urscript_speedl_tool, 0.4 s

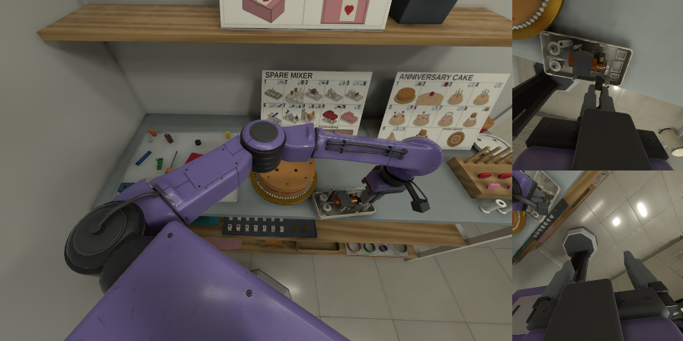R 424 251 13, 0 100 0, 86 0 -52, 94. L 347 520 256, -1 100 0, 99 1 10, 11. Base. Head 31 55. Camera 626, 0 82 57, 100 0 0

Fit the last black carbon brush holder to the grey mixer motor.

speedl(in_tool([0.000, 0.000, 0.000, 0.00, 0.00, 0.00]), a=5) # right
rq_move(0) # right
speedl(in_tool([0.001, 0.000, 0.090, 0.00, -0.01, 0.00]), a=5) # left
rq_move(255) # left
set_base([0.000, 0.000, 0.000])
set_head([0.00, 0.00])
